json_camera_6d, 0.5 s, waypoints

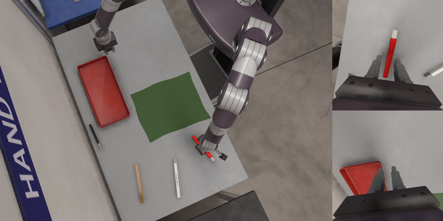R -276 -295 1475, 1 22 97, 92 -39 8, 24. L 179 171 1427, 1 21 98, -77 63 -12, 38. Base. Camera 1462, -1 -22 -98
{"right": {"position": [-0.276, -0.295, 1.475], "rotation": [-0.395, -0.895, 0.209, 0.919, -0.387, 0.080], "gripper": 0.024}, "left": {"position": [0.179, 0.171, 1.427], "rotation": [0.638, 0.751, -0.170, -0.770, 0.626, -0.125], "gripper": 0.038}, "base": [0.000, 0.000, 0.000]}

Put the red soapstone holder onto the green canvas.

{"right": {"position": [-0.276, -0.295, 1.475], "rotation": [-0.395, -0.894, 0.209, 0.919, -0.387, 0.080], "gripper": 0.024}, "left": {"position": [0.179, 0.175, 1.449], "rotation": [0.638, 0.751, -0.171, -0.770, 0.626, -0.126], "gripper": 0.038}, "base": [0.000, 0.000, 0.000]}
